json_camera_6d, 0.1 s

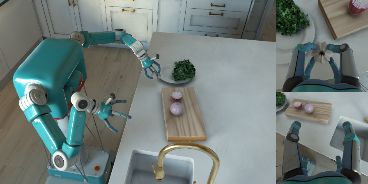R -85 114 1203, 75 35 57, -27 94 -22, 126, tips 0 -73 123, 72 0 124, 0 73 123, -73 0 123. L 112 -114 1633, 56 74 38, 28 27 -92, 45, tips 0 25 122, 25 0 122, 0 -33 123, -32 0 123. Camera 1105, -1 -74 -67
{"right": {"position": [-0.085, 0.114, 1.203], "rotation": [0.609, -0.009, -0.793, -0.271, 0.937, -0.219], "gripper": 0.126, "thumb": [0.000, -0.073, 0.123], "index": [0.072, 0.000, 0.124], "middle": [0.000, 0.073, 0.123], "ring": [-0.073, 0.000, 0.123]}, "left": {"position": [0.112, -0.114, 1.633], "rotation": [0.783, -0.620, 0.051, 0.276, 0.273, -0.922], "gripper": 0.045, "thumb": [0.000, 0.025, 0.122], "index": [0.025, 0.000, 0.122], "middle": [0.000, -0.033, 0.123], "ring": [-0.032, 0.000, 0.123]}}

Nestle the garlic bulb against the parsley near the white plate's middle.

{"right": {"position": [-0.085, 0.114, 1.203], "rotation": [0.610, -0.009, -0.792, -0.270, 0.938, -0.219], "gripper": 0.126, "thumb": [0.000, -0.073, 0.123], "index": [0.073, 0.000, 0.123], "middle": [0.000, 0.073, 0.123], "ring": [-0.073, 0.000, 0.123]}, "left": {"position": [0.143, -0.146, 1.666], "rotation": [0.768, -0.639, 0.048, 0.274, 0.259, -0.926], "gripper": 0.030, "thumb": [0.000, 0.017, 0.119], "index": [0.014, 0.003, 0.117], "middle": [0.002, -0.015, 0.117], "ring": [-0.015, 0.003, 0.118]}}
